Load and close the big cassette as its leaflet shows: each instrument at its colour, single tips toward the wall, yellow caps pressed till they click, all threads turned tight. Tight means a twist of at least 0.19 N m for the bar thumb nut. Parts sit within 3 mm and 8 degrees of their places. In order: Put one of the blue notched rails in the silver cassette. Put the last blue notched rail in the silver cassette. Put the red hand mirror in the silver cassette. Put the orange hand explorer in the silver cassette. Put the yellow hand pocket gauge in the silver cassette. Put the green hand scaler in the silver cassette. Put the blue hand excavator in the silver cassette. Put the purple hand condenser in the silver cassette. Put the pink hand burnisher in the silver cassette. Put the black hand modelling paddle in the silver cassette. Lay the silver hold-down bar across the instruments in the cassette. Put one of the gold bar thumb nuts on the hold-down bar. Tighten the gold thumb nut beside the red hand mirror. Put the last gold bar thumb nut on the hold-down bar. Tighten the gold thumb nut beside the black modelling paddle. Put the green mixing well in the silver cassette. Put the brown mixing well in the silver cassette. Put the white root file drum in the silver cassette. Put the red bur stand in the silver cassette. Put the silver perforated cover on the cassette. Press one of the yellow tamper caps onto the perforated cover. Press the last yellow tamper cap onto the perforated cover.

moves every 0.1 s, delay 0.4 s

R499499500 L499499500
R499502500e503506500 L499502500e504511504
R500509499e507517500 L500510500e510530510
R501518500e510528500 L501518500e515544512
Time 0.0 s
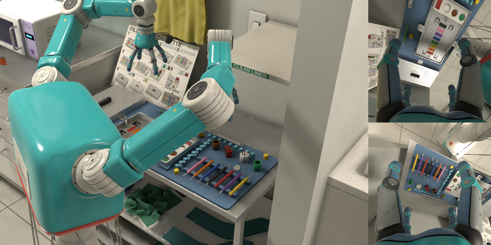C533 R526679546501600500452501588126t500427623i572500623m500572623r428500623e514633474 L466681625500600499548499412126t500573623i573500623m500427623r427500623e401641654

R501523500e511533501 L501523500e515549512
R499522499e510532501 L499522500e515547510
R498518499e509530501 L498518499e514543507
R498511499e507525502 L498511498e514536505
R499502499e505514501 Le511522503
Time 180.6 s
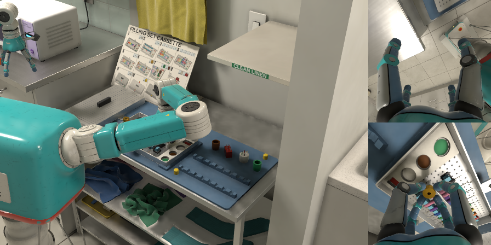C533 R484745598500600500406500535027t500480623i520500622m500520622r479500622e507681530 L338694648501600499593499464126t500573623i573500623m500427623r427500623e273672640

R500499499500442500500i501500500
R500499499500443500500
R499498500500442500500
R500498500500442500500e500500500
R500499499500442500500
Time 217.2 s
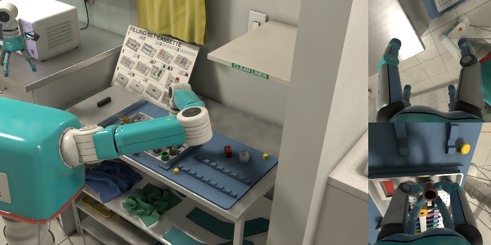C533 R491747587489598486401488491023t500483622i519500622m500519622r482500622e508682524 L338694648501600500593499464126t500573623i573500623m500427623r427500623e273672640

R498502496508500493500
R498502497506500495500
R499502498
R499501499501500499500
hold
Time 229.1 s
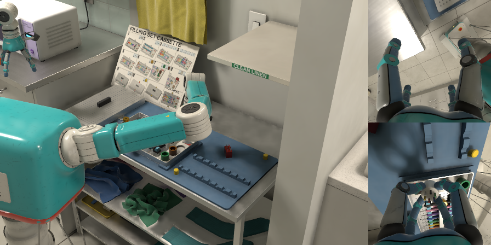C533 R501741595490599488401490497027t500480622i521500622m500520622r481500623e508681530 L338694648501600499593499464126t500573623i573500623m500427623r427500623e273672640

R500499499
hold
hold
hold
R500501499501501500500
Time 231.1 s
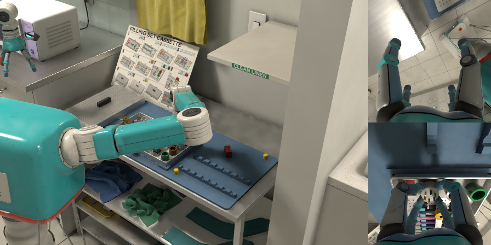C533 R497750595500600502400500491027t500480622i521500622m500521622r481500623e508682524 L338694648501600500593499464126t500573623i573500623m500427623r427500623e273672640

Ri470502482r530502481
Ri470502482r530502481
Ri470502482r530502481
Ri470502482r530502481
Ri470502482r530502480
Ri470502482r530502480
Ri470503482r530502480
Rt500520489i471502483m500475486r529502482
Rt500510496i485501494m500487495r515501493
Rt500499500i500500501m500500501r501500500
Rt500498500i501500500m500501500r499500500
Rt500498500i502500500m500502500r498500500
Rt500497499i503500499m500503499r497500499
Rt500493500i507500500m500507500r492500500
Rm500509500r492500500
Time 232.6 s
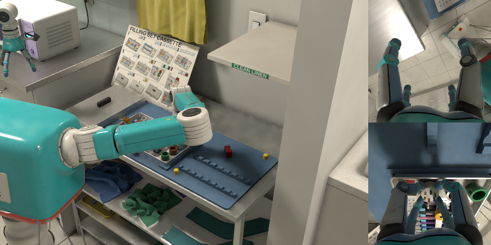C533 R497750595500600502400500491031t500478623i522500623m500522623r479500623e508682524 L338694648501600500593499464126t500573623i573500623m500427623r427500623e273672640

Rm500510501
Rt500498501m500511501
Ri504500501m500511502r499500500
Ri505500501
Rm500506501
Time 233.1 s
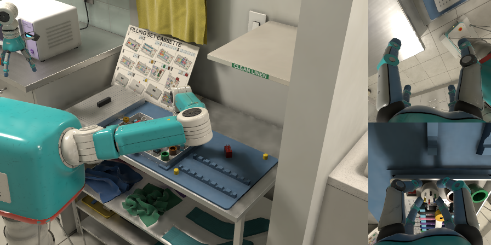C533 R498751595500600502400500491041t500471622i527500622m500526622r471500623e508682524 L338694648501600500593499464126t500573623i573500623m500427623r427500623e273672640

Rt500499500i506500501
hold
R499495500t500498500m500505500
R499489500i507500502m500504500
R504481499500503500500
R511474498500507500500i502500500
R524477495500513500500t500501500i498500499m500498500
R538483492499518500500i497500499m500496500
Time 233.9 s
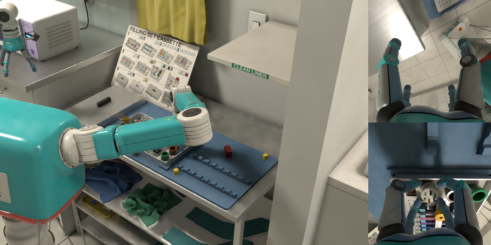C533 R497750595500600501400500490049t500470623i530500623m500533623r470500623e508681524 L338694648500600500593499464126t500573623i573500623m500427623r427500623e273672640

R548490491499522500500i497500500m500495500
R553495491499525499500
R553499491499525499500
R550501491500524500500
R543503492500519500500
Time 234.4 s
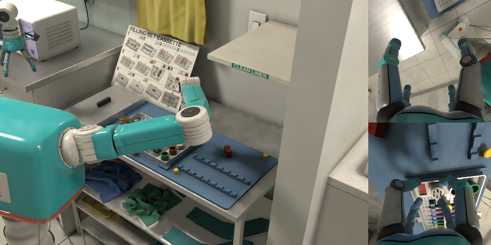C533 R510740593500600501401500513049t500470623i532500623m500533623r470500623e507679520 L338694648501600500593499464126t500573623i573500623m500427623r427500623e273672640

R534506493500514499500
R523508495499509499500e500502507
R513509497500506500500
R505506500
R502502499500501499500
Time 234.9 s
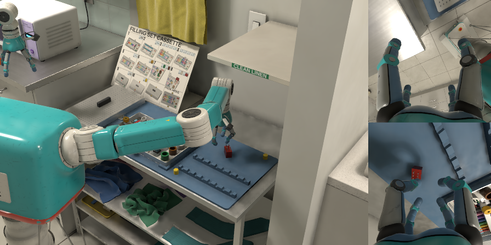C533 R537741589500600500415500552047t500470623i530500623m500530623r470500623e508682522 L338694648501600500593499464126t500573623i573500623m500427623r427500623e273672640

R500499499
hold
hold
R500502499500501500500
R499507500500503500500
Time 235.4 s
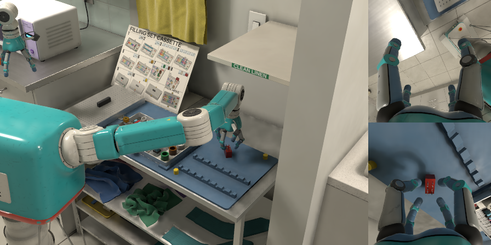C533 R542744588501600499419501559047t500470623i530500623m500530623r470500623e508682524 L338694648501600500593499464126t500573623i573500623m500427623r427500623e273672640

R498510500500503501500
R499511500500502500500
R500509499
R500506499
R500503499
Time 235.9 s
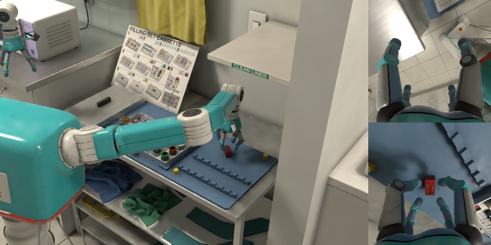C533 R542747588501600499421501561047t500470623i530500623m500530623r470500623e508683524 L338694648501600500593499464126t500573623i573500623m500427623r427500623e273672640

hold
hold
Ri499500500m500499500r501500500
Rt500505500i494500500m500495500r505500500
hold
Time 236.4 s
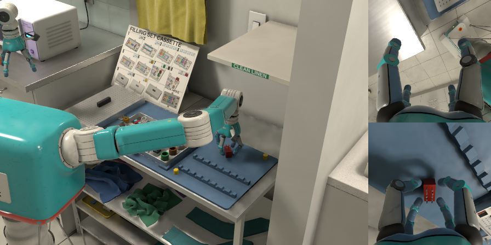C533 R542751588501600499421501562047t500470623i530500623m500530623r470500623e508684524 L338694648501600500593499464126t500573623i573500623m500427623r427500623e273672640

Rt500505500i494500500m500495500r505500500
Rt500505500i494500500m500495500r505500500
Rt500505500i494500500m500495500r505500500
Rt500499500i499500500m500495500r505500500
Rt500505498i491500496m500493497r507500497
Rt500514494i479500490m500481491r519500491
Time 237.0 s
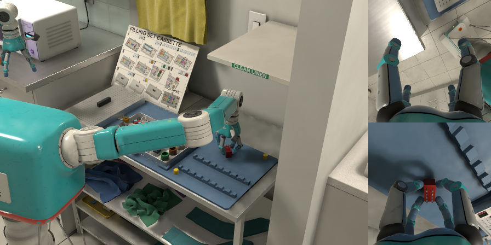C533 R542751588501600499421501562035t500476623i524500624m500524623r475500623e508684524 L338694648501600500593499464126t500573623i573500623m500427623r427500623e273672640

Rt500522489i470500482m500472483r528500483
Rt500522488i469500481m500471482r530500482
R499494500i470500481
R499488500
R497480500501497501500
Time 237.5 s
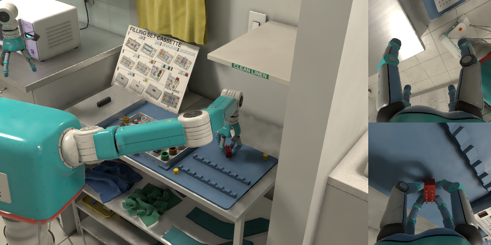C533 R542751588501600499421501562029t500479623i520500623m500521622r479500622e508684524 L338694648501600500593499464126t500573623i573500623m500427623r427500623e273672640

R493472502501493502500
R482471507501487503500
R468476513501480505500
R457484518500475506500
R451492521500472507500
